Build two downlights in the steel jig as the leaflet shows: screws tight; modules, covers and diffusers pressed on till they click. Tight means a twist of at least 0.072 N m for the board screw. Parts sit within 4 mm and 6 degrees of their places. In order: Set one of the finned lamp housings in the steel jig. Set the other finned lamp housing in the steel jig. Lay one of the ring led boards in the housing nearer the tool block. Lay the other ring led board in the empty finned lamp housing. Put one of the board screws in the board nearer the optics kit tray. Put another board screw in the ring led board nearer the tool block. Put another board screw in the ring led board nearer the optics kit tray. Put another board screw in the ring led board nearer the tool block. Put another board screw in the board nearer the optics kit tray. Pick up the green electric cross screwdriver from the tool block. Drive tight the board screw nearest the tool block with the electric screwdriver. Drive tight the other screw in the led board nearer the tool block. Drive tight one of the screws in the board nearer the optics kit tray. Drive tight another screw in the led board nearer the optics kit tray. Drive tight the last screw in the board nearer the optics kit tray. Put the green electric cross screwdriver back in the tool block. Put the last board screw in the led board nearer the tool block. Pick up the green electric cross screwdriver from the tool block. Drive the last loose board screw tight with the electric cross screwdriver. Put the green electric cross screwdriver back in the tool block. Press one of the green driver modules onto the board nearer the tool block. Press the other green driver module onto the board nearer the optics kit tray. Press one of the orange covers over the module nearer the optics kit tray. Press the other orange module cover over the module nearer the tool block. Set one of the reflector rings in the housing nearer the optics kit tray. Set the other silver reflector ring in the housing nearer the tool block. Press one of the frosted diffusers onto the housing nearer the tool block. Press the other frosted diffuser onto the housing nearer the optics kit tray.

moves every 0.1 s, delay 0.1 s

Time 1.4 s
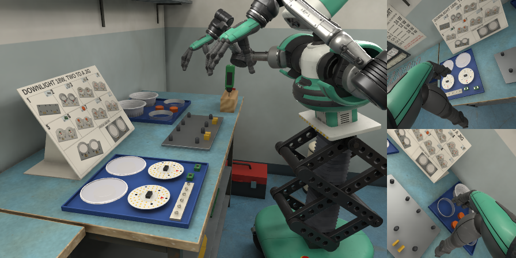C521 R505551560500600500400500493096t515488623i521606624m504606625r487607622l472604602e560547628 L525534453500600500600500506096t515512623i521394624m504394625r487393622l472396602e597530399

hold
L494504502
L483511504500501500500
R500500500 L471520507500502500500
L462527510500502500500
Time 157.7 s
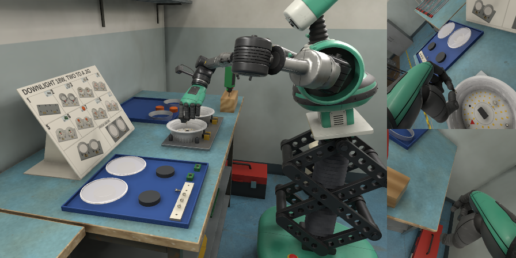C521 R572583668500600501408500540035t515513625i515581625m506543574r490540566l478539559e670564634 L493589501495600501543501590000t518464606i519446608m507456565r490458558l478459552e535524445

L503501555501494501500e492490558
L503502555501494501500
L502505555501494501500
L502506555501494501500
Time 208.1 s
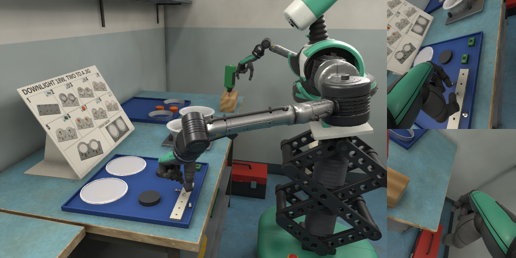C521 R572583668500600501408500540035t515513625i515581625m506543574r490540566l478539559e670564634 L492602412500600500544500410005t517467606i518439608m506457574r490459563l478461559e580542401

L500512499r500500502
L500514499
L500512500r500501501
L500507500r500501501
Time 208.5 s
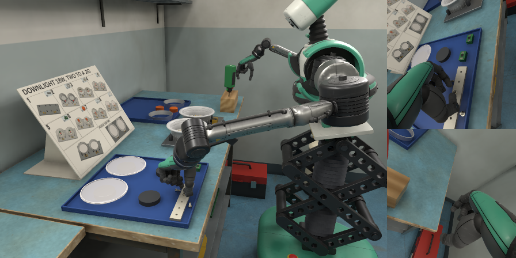C521 R572583668500600501408500540035t515513625i515581625m506543574r490540566l478539559e670564634 L492606412500600500544500410005t517468606i518438608m507457574r490459565l479461559e579542401

hold
L500500500
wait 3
L501500501
hold
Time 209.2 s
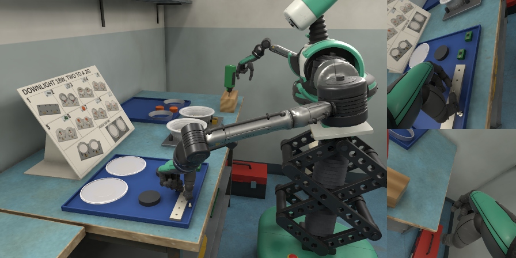C521 R572583668500600501408500540035t515513625i515581625m506543574r490540566l478539559e670564634 L491608412500600500544500410005t517468606i518438608m507457574r490460566l479461559e579542402

hold
Lt500499500i500501500
Lt500495500i501505500
hold
Li500505500
Li500505500
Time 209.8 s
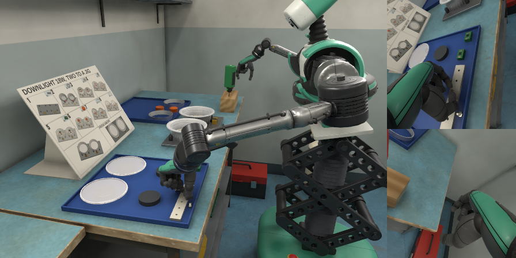C521 R572583668500600501408500540035t515513625i515581625m506543574r490540566l478539559e670564634 L492608412500600500544500410000t517464606i519442608m507457574r490460566l479461559e579542401

Li500505500
Lt500502499i500501499m500499499
Lt501499498i501502498m500500497r500500497l500500498
Ll501500497
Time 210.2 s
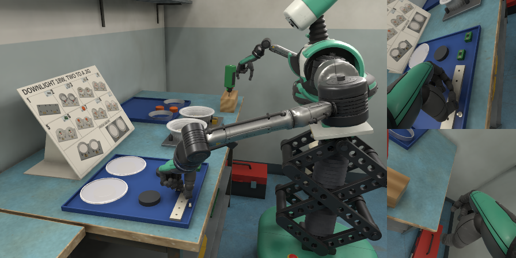C521 R572583668500600501408500540035t515513625i515581625m506543574r490540566l478539559e670564634 L492608412500600500544500410000t517464607i519445609m507457574r490460566l479461559e579542401

Lt501496499i501504499m500500497r500500497
Lt500497499m500500497r500500497l501499497
Li500504498m500500497r500500497
Lm500500497l500500498
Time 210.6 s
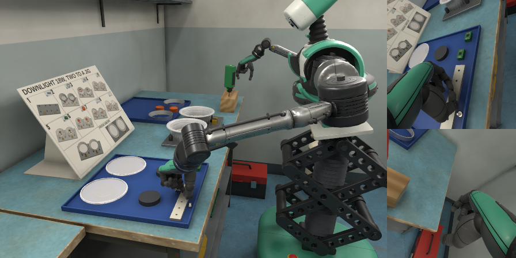C521 R572583668500600501408500540035t515513625i515581625m506543574r490540566l478539559e670564634 L492608412500600500544500410000t518464606i519445608m507457570r490460563l479461556e579542401

Lm500500497r500500497l500500498
Lt500496498m500500497r500499498
hold
L500499500m500499498r500499499l500499499
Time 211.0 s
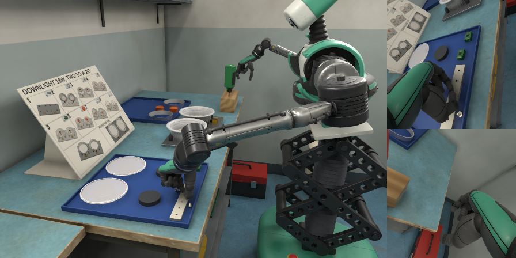C521 R572583668500600501408500540035t515513625i515581625m506543574r490540566l478539559e670564634 L492608412500600500544500410000t518465606i519446608m507457567r490460559l479460554e579542401

hold
hold
L500499500r499499499
L500498500
hold
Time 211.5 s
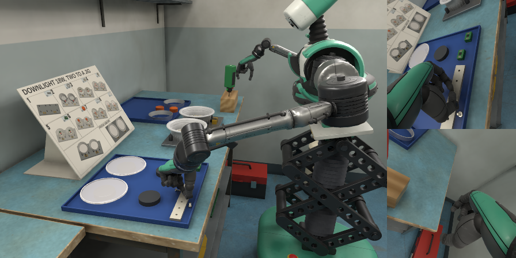C521 R572583668500600501408500540035t515513625i515581625m506543574r490540566l478539559e670564634 L492608412500600500544500410000t518465606i519446608m507456565r490459558l479459553e579542401

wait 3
L500499500
L500498500
L500497500
L500497500
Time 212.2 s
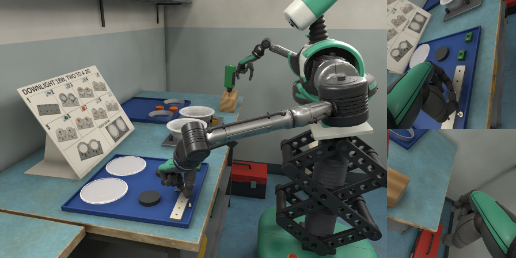C521 R572583668500600501408500540035t515513625i515581625m506543574r490540566l478539559e670564634 L492607412500600500544500410000t518465606i519446608m507456565r490458558l478459553e579542401

L500497500
L500497500
hold
hold
